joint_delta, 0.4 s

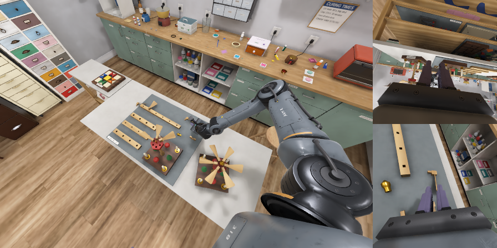R joints 70 60 -126 101 3 -54 -97, 510 -407 94, 68 -29 -67, 9 -88 46, 15. L joints -12 91 -54 124 -5 14 26, 214 257 140, 19 -74 -64, 97 25 0, 20. Torso joints 590. Base. Camera 209 -47 867, 37 -35 -86, -69 -72 0

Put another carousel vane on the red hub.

R490486504470496516507500 B500500500
